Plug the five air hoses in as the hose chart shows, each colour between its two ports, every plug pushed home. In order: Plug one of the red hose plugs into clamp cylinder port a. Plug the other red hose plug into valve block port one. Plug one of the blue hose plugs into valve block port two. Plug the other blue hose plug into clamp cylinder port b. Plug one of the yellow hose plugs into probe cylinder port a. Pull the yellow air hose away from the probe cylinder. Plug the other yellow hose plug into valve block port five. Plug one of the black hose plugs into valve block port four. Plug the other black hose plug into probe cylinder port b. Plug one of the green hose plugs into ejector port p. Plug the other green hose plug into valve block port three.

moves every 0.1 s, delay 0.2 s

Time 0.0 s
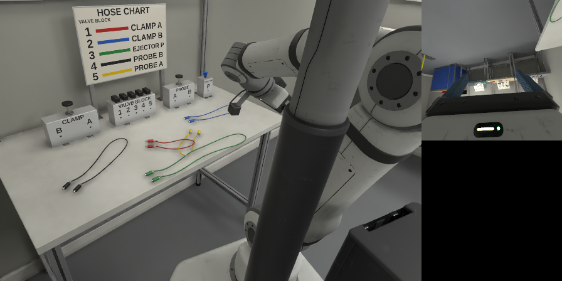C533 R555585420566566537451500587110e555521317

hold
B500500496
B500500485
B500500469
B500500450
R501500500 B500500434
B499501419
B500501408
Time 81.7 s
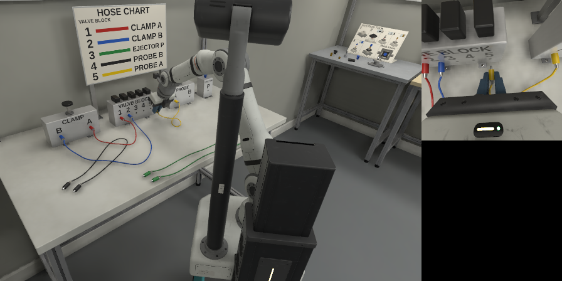C533 R438655544464586535570500572012e517565460

R493500506
R492500506
R494499505500501501500
R495500505
R495501506
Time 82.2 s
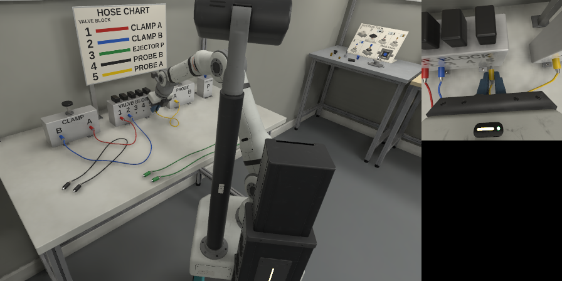C533 R436655546464586536570500572012e515567462

R494500507
R493500508
R491500509
R490500510
R492500508
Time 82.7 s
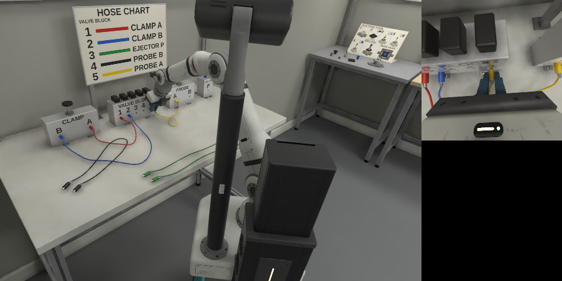C533 R434655548464587535570500571012e513569464

R493499508
R495499505
R497499503
hold
hold
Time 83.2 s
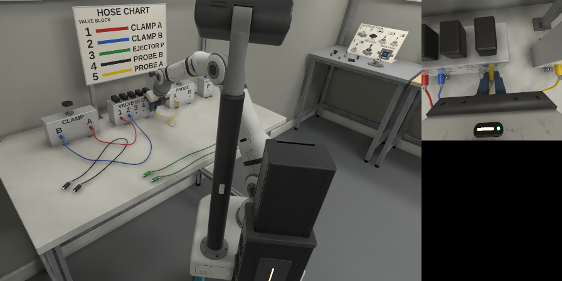C533 R433655548465587535570500571012e512569465

R500499501
R502499499
R502499498
hold
hold
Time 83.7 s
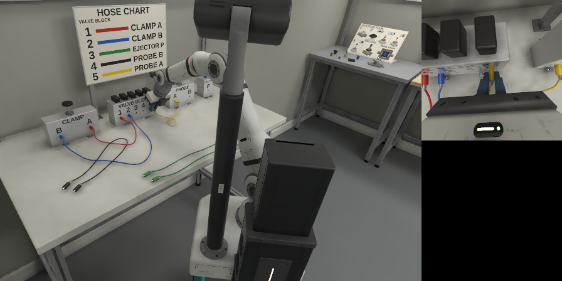C533 R433656548463586536570500571012e513569464

R502499498500500499516
hold
hold
hold
R501498499
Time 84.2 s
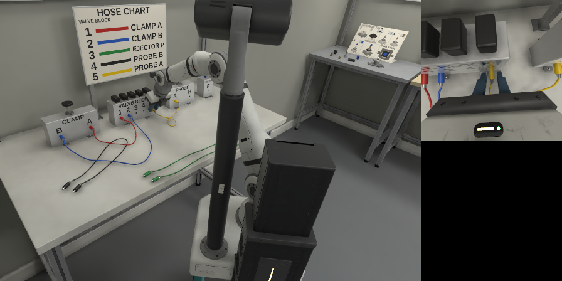C533 R434655548464586536570499571027e513568464

R503493497
R505486492500499500500
R505481485
R502479473500495500500
R495480461500489500500
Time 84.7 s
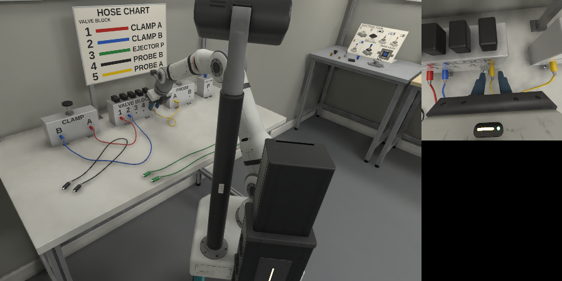C533 R435651545463586536570499572028e515566462

R488485451500483500500
R481492444500478500500
R477498441499474499500
R475500440499471499500
R474500440500468500500
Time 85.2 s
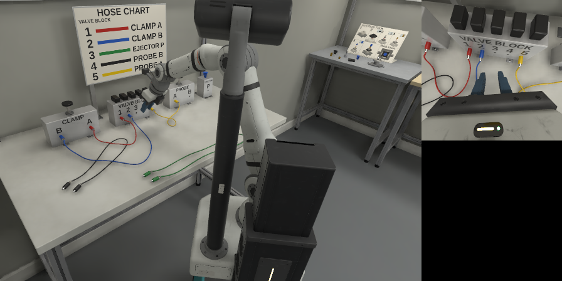C533 R430644520455586524546499589028e521559449

R474500440500466500500
R474500440499465499500
R474501440499464499500
R474501440500463500500
R475501441500463500500
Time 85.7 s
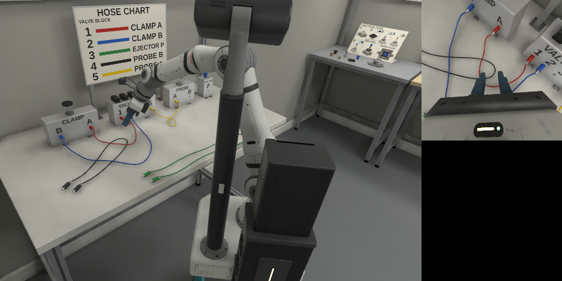C533 R417644488450586494487499599028e519558443

R475501441500464499500
R475500441499465499500
R475501442499467500500
R475502443500469500500
R477504444500472500500
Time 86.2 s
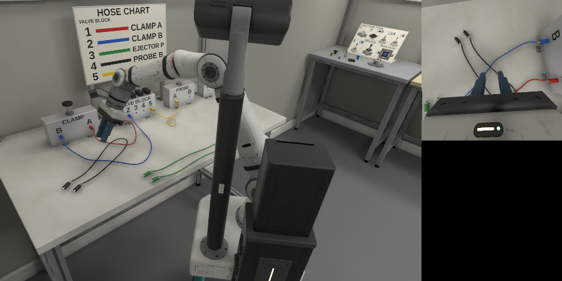C533 R404644455466587464428500569028e507563441

R478508446499475500500
R481512453499480500500
R485514462500485500500
R490512472500489500500
R493510481500493501500
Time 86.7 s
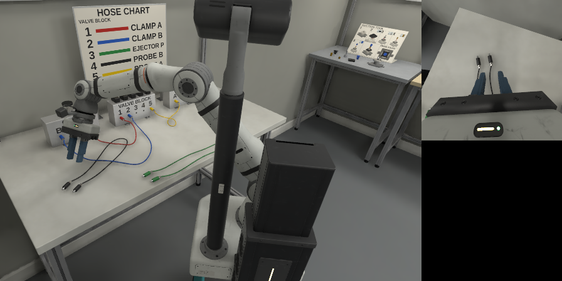C533 R393648427486587453404500529028e490572435

R495508488500496501500
R498505492500498500500
R499503496
R499501498
hold
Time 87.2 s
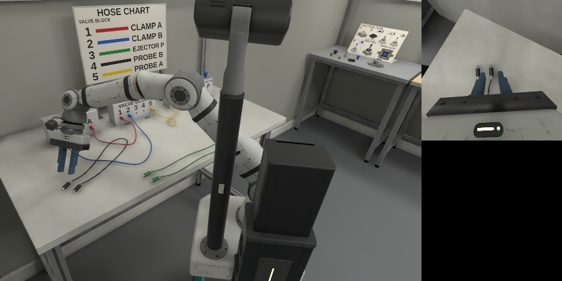C533 R390652419490587452402500519028e484577432

R500500500
hold
R500503499
R500509497499500500500
R500516495
R500520494500501500500
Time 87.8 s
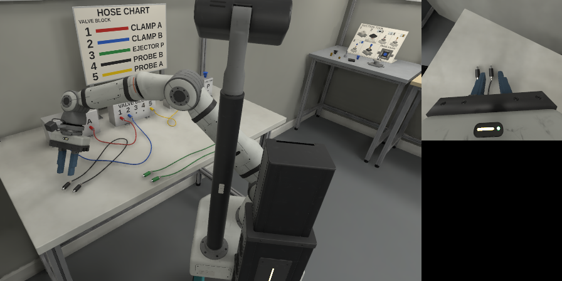C533 R390654418490587452402500520028e484577432

R500519495500501500500
R500515498
R500510500
R500506500
hold
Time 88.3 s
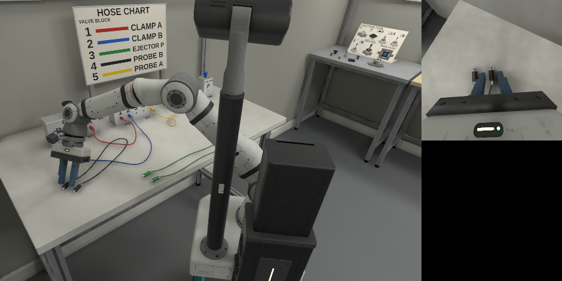C533 R390663416490587451402500520028e482579431

R500502500
R500502500500500500472
hold
hold
hold
hold
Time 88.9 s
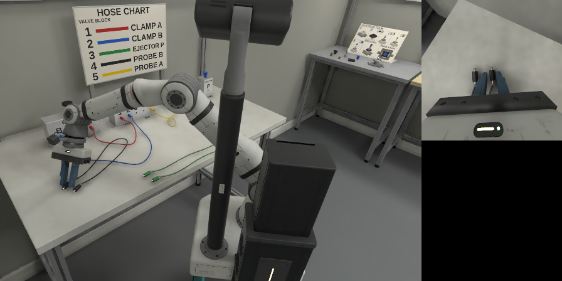C533 R390664416490586451402501520016e482579432

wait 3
R499497500
R500491500
R501481502500501500500
R503472505500503500500
R507465512500507500500
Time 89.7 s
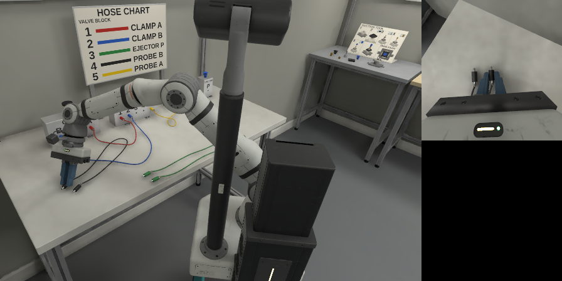C533 R390662416490587451402500520012e482579431

R512460519500512500500
R519461529500517500500
R523466537500520500500
R526472543500523500500
R527478546500525500500
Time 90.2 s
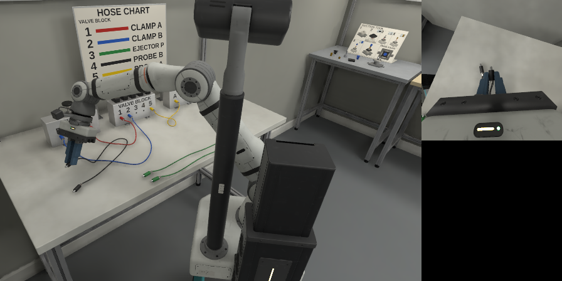C533 R395644425481587454407500538012e494569433

R527485548500527500500
R526491550500529499500
R525496552500531499500
R525500554500532500500
R525505555500533500500
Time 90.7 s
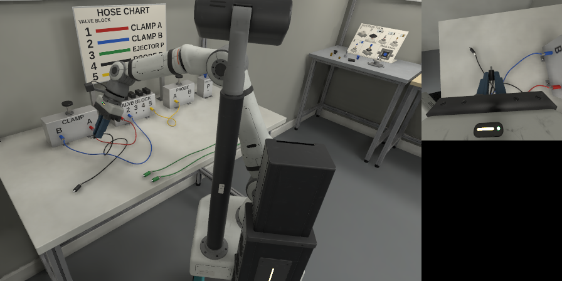C533 R409633450461586468436500577012e514557435

R524508555500533500500
R523511555501533499500
R523513555501533499500
R523514555500532500500
R522514555500531500500
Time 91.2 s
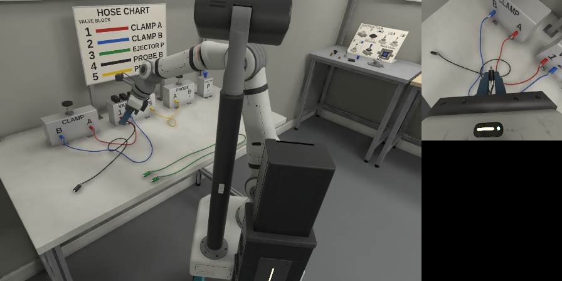C533 R422636480450586496493501600012e525554436

R522516555501529499500
R522517554501527499500
R520519553501524500500
R516522551501521500500
R505522544500516500500
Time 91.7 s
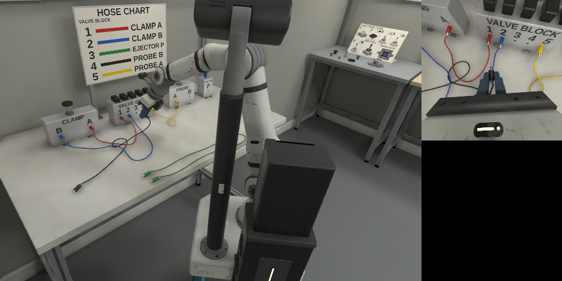C533 R434644510456587523547501588012e525555442

R495518537500511500500
R489513528501506499500
R488509519
R490506512
R492504509
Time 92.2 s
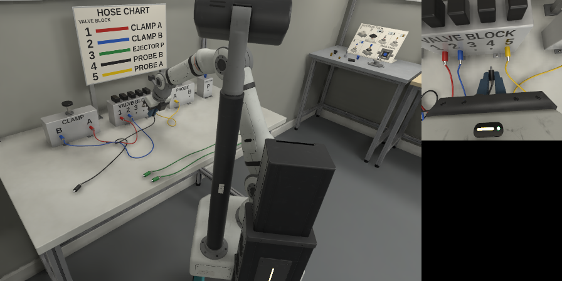C533 R435654532464587534569500572012e517562454

R494502506
R496501504
R498500502500501501500
hold
R500500500500500500500
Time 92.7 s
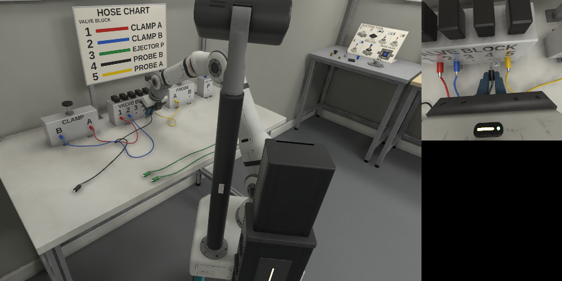C533 R431656537464587535569500572012e513566458

hold
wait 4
R497499502
R494498504501500500500
R494498505
R495500505
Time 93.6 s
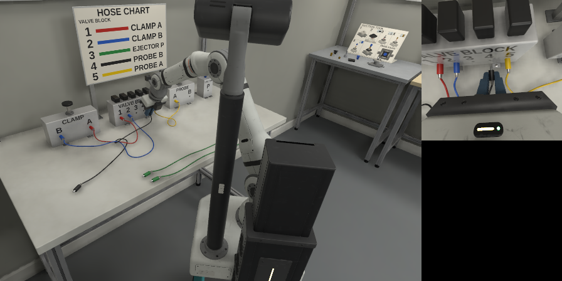C533 R430656537464587535570500572012e513566459

R495501506500500501500
R494501506
R493500506
R492500508
R491500509
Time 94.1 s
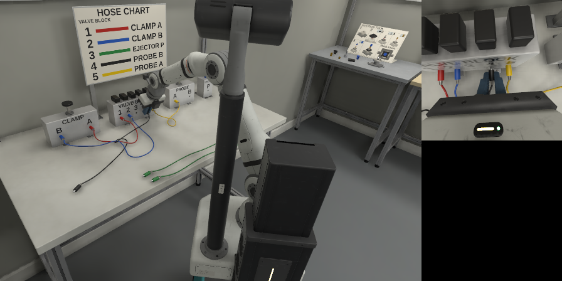C533 R428656540463586535570500572011e511568461

R489500510
R492500508
hold
R494500506
R496500504
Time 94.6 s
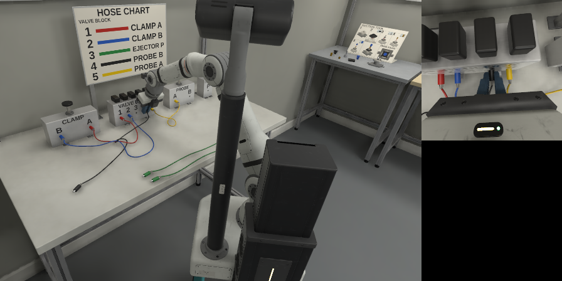C533 R426656541465588534570500572011e509570462

hold
R497500503
hold
hold
R499500501
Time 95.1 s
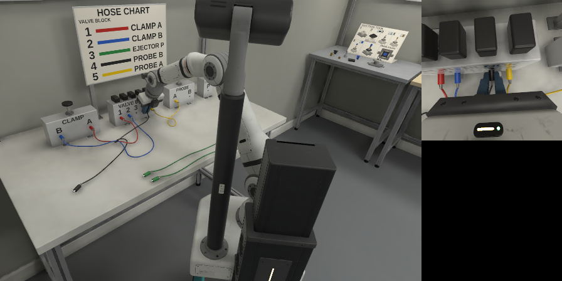C533 R426656541464587534570500572011e509569462

R501500499
hold
hold
R501500499500500500516
hold
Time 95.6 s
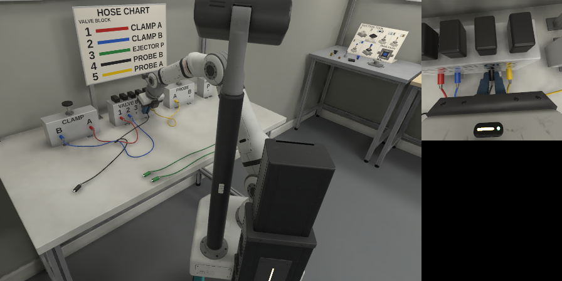C533 R426656541463586535570500572011e510569461

hold
hold
R501499499
R502495497
R504490495
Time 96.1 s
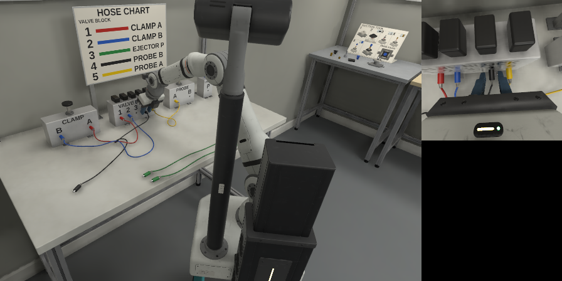C533 R427656541463586535570500572027e510569461

R505483488500499500500
R505478479500497500500
R502479465500491499500
R496482453500484499500
R489489443500477500500
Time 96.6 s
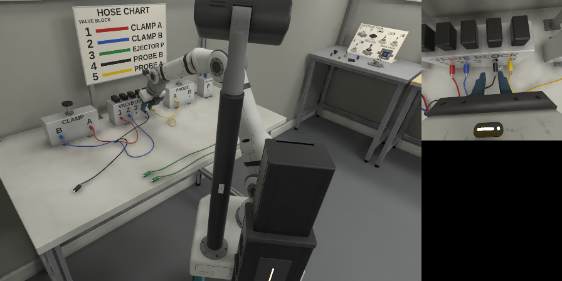C533 R429648534462586534567500574027e514564456

R485495439500473500500
R482499437500468500500
R481500436499465500500
R481500436499463500500
R481500436500461500500
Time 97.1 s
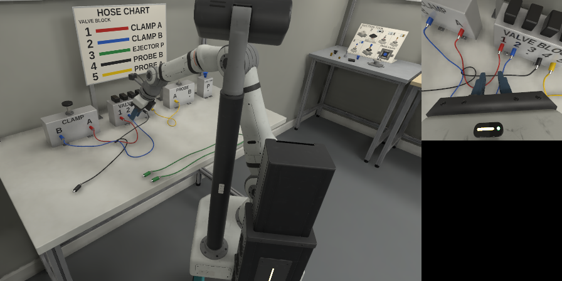C533 R422644502450586513524499597027e520557444

R481500437500460500500
R482500438500460500500
R481501438499461500500
R481500437499462500500
R482501437500463500500
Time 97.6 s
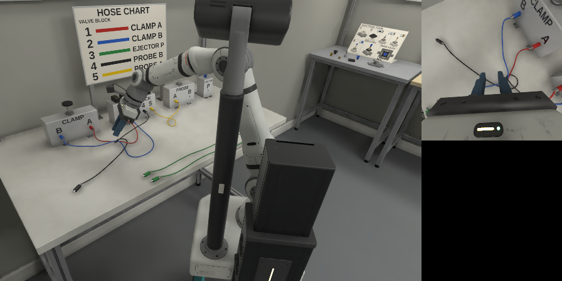C533 R413644467455586477453499589027e517558440

R483502438500465500500
R483506440499468500500
R484509443499472500500
R487512452499479500500
R490514462500485500500
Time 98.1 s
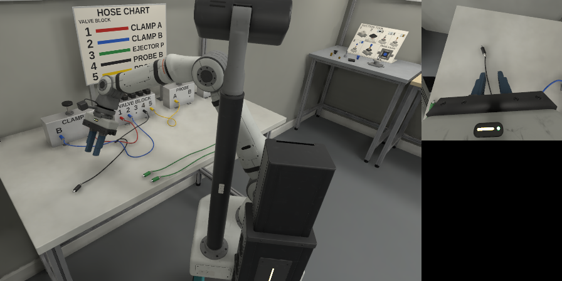C533 R404645434478586454410500543027e503563436

R493513474500490500500
R496510482499493500500
R498507489499496500500
R498504494500498500500
R499502497
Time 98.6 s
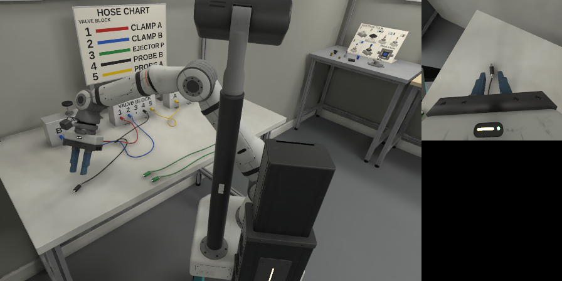C533 R401652418490586450402500521027e493569431

hold
hold
hold
R500505498
R500512496500501500500
R499519495
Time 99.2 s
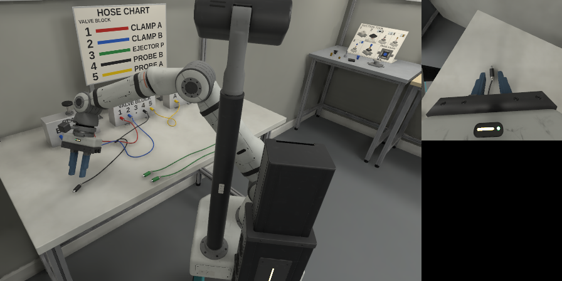C533 R400652416490586450402500520027e492570431

R499522495500501500500
R499518497
R500512499
R501507500
R500505500
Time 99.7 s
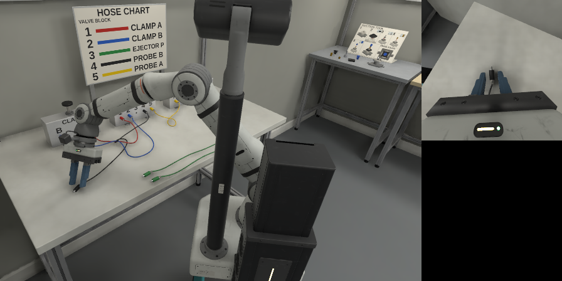C533 R400662414489586450402500521027e489572430

hold
hold
R500501500500501500473
hold
hold
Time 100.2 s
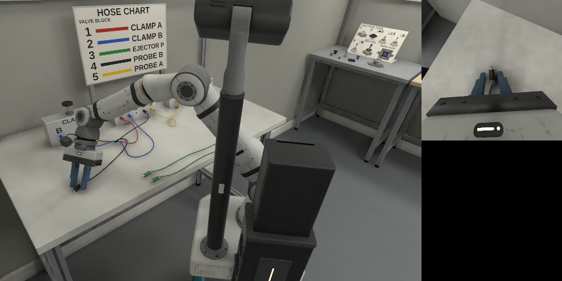C533 R400663414489586450402500521027e489572430

hold
hold
hold
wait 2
R500496500
R500489500
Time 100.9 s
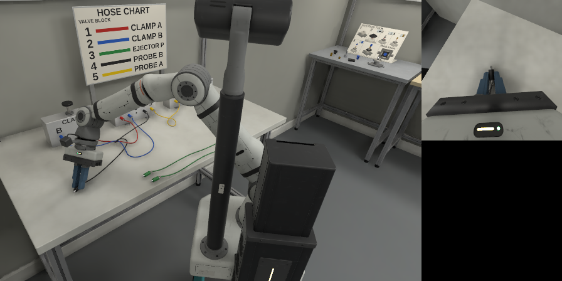C533 R400663414489586450402500522012e489572430

R500478500
R500470500500501500500
R500462499500503500500
R501455498500505500500
R501448497500507500500
